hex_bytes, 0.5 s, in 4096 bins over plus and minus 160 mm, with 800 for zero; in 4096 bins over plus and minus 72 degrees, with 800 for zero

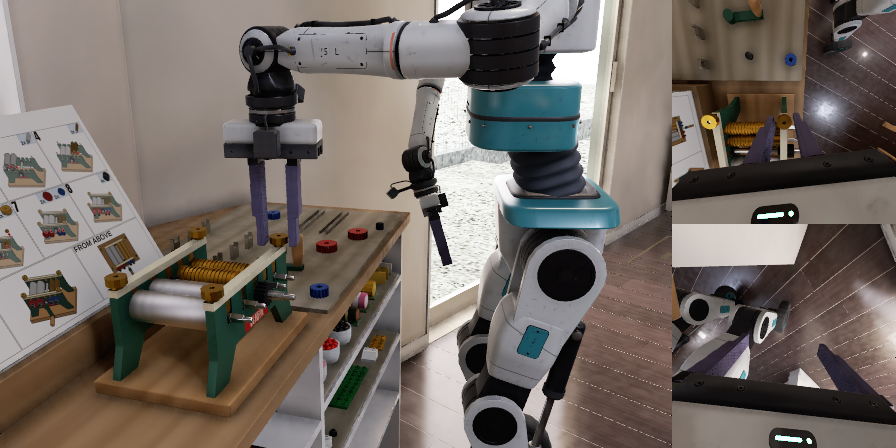R 271 559 1510, 28 94 -19, 10 16 98, 128. L -88 281 849, 0 100 1, 99 0 -16, 34. Base. Camera 1175, -1 30 95, 100 2 0

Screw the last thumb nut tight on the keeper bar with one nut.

8008008008008008000008027F87F78067FA1A6BB8800800800
